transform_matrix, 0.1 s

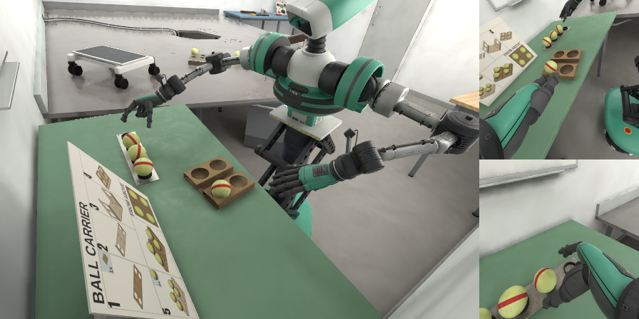R 603 -399 105, 62 34 -71, 48 -88 0, 96, tips 15 -9 124, 24 104 125, 6 105 125, -10 40 66, -21 39 59. L 393 271 114, -26 -13 -96, -62 78 6, 29, tips 55 -104 74, 27 -144 96, 4 -153 102, -18 -145 98, -39 -123 85. Base. Camera 954 477 613, -60 -52 -60, -71 70 10
right matrix: 0.620 0.477 0.623 0.603 0.340 -0.879 0.335 -0.399 0.707 0.004 -0.707 0.105; gripper: 0.096; thumb: 0.015 -0.009 0.124; index: 0.024 0.104 0.125; middle: 0.006 0.105 0.125; ring: -0.010 0.040 0.066; little: -0.021 0.039 0.059
left matrix: -0.740 -0.620 -0.262 0.393 -0.608 0.783 -0.135 0.271 0.288 0.059 -0.956 0.114; gripper: 0.029; thumb: 0.055 -0.104 0.074; index: 0.027 -0.144 0.096; middle: 0.004 -0.153 0.102; ring: -0.018 -0.145 0.098; little: -0.039 -0.123 0.085
base: 0.000 0.000 0.000

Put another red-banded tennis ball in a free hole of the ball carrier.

right matrix: 0.620 0.477 0.623 0.628 0.340 -0.879 0.335 -0.384 0.707 0.004 -0.707 0.072; gripper: 0.073; thumb: 0.015 0.006 0.125; index: 0.024 0.092 0.126; middle: 0.006 0.093 0.125; ring: -0.010 0.041 0.066
left matrix: -0.740 -0.620 -0.263 0.394 -0.608 0.783 -0.135 0.271 0.289 0.060 -0.955 0.113
